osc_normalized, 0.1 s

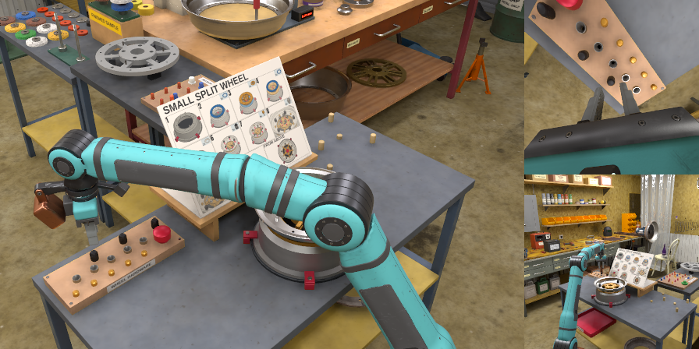R 646 620 83, 0 -1 -100, -98 21 0, 30. Base. Camera -378 736 986, 70 -38 -60, -46 -89 2

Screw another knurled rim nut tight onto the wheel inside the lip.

[0.001, 0.003, -0.035, -0.003, 0.001, 0.005, 0.46, 0.000, 0.000, 0.000]
